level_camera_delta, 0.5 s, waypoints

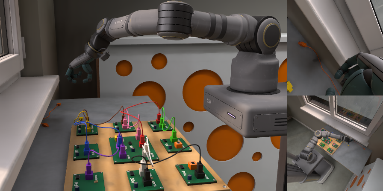R -224 202 1106, -2 96 26, -100 -1 -6, 11, tips 15 23 90, 15 57 91, 5 36 62. Base. Camera 1133, 0 22 98, 100 1 0

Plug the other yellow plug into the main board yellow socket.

R501530470548496504501t500500500i500500500m500501500 B500500500
